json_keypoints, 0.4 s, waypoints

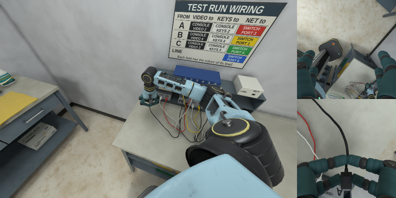R 480 -343 129, 1 -1 -100, 54 84 0, 0, tips 19 -5 109, 19 7 109, -19 14 108, -19 -15 108. L 500 277 574, 0 0 -100, 91 -43 0, 112, tips 19 66 131, 19 -66 131, -19 -66 131, -19 66 131. Base. Head -38 45. Camera 118 -51 646, 56 -44 -71, -62 -79 0
{"right": {"points": [478.7, -341.9, 248.6, 474.4, -351.2, 128.7, 485.2, -334.4, 128.6], "thumb": [18.6, -4.6, 109.0], "index": [18.6, 6.8, 109.3], "middle": [-18.6, 14.3, 107.8], "ring": [-18.6, -15.3, 107.7]}, "left": {"points": [500.1, 277.1, 694.2, 559.7, 248.8, 574.3, 440.5, 304.8, 574.2], "thumb": [18.6, 66.1, 131.1], "index": [18.6, -66.1, 131.0], "middle": [-18.6, -66.1, 131.0], "ring": [-18.6, 66.1, 131.0]}, "base": [0.0, 0.0, 0.000], "head": [-0.664, 0.785]}

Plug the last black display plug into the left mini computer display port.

{"right": {"points": [515.3, -386.3, 223.6, 509.5, -395.6, 103.7, 526.2, -384.6, 103.7], "thumb": [18.6, 7.6, 97.9], "index": [18.6, -11.4, 91.7], "middle": [-18.6, -2.5, 94.3], "ring": [-18.6, 1.8, 94.2]}, "left": {"points": [500.5, 277.5, 693.9, 560.0, 249.1, 573.9, 440.8, 305.1, 573.9]}, "base": [0.1, -0.2, 0.000]}
